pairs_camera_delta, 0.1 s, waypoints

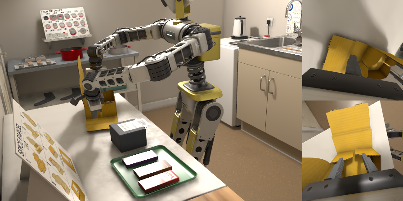R -289 -60 1688, 4 94 33, 98 -11 19, 55. L -254 67 1394, -6 70 72, -35 -69 64, 0. Base. Camera 1434, -6 -94 -34

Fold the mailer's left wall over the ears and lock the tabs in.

R: position x=-1 y=+11 z=+10 rotation rx=+0.9 ry=+0.4 rz=-0.9 grip=+1 | L: position x=+1 y=+33 z=-62 rotation rx=+9.4 ry=-5.5 rz=-8.5 | base forward=+0 left=+0 turn_left=+0.0
